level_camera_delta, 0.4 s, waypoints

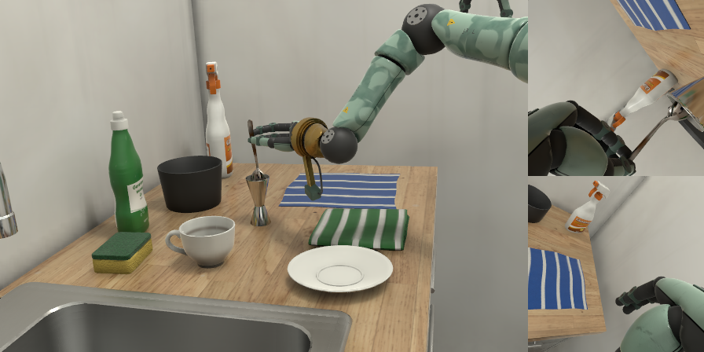R 365 54 988, 0 100 0, -47 0 88, 81, tips 13 -10 103, 18 89 104, 3 90 105. L -29 226 991, -93 8 36, -36 9 -93, 0, tips 13 -34 105, 17 -45 105, 3 -44 106. Camera 1297, -2 29 96, 100 7 0

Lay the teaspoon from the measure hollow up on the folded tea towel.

R500500500500500500500 L499492501500500499501t501492497i500504498m500503499
